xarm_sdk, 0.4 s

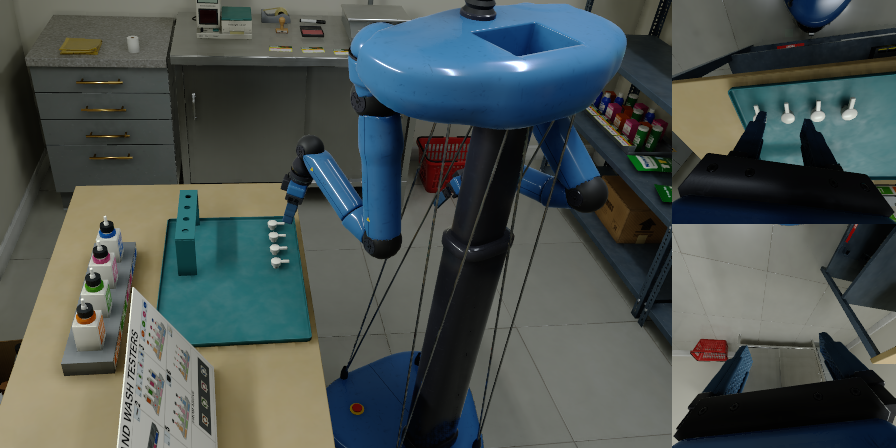R 211 -215 77, 52 0 -85, 0 100 0, 94. L 328 287 102, 15 16 -98, -76 65 -1, 48. Base. Camera -1004 1029 1160, 67 -46 -58, -52 -85 7
right.set_servo_cartesian([211.0, -215.0, 77.3, -179.9, 31.4, -180.0])
right.set_gripper_position(850)
left.set_servo_cartesian([327.7, 286.6, 102.1, -179.6, 12.5, -130.5])
left.set_gripper_position(438)
base.move(0.0, 0.0, 0.0)

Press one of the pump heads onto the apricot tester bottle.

right.set_servo_cartesian([210.7, -215.1, 77.5, -179.8, 31.4, -180.0])
left.set_servo_cartesian([327.2, 286.6, 102.3, -179.6, 12.5, -130.5])
base.move(-2.3, -4.1, 5.9)
